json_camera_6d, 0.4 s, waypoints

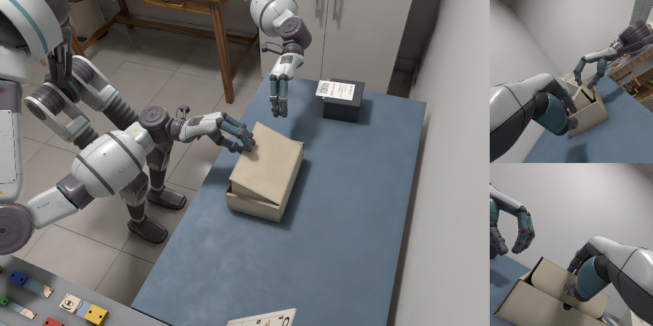R -2 -47 1017, 81 54 22, 47 -38 -80, 22, tips 21 37 153, 29 80 154, 6 80 155. L 104 -157 1113, -1 97 25, 26 -24 94, 10, tips 21 -43 153, 30 -73 154, 5 -73 155. Base. Camera 881, -8 -63 -78
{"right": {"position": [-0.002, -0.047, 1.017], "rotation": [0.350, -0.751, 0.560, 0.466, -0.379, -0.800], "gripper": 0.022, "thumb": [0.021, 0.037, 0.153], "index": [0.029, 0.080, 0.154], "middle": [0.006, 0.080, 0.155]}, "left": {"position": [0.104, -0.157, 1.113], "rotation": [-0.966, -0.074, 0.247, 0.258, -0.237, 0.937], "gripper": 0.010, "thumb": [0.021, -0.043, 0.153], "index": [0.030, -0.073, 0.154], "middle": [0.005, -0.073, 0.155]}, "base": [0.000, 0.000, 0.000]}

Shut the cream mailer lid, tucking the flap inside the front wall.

{"right": {"position": [-0.010, -0.041, 1.029], "rotation": [0.349, -0.748, 0.565, 0.574, -0.306, -0.760], "gripper": 0.025, "thumb": [0.021, 0.036, 0.153], "index": [0.029, 0.081, 0.154], "middle": [0.006, 0.082, 0.155]}, "left": {"position": [0.105, -0.157, 1.113], "rotation": [-0.966, -0.074, 0.248, 0.258, -0.239, 0.936], "gripper": 0.010, "thumb": [0.021, -0.043, 0.153], "index": [0.030, -0.073, 0.154], "middle": [0.005, -0.073, 0.155]}, "base": [0.000, 0.000, 0.000]}
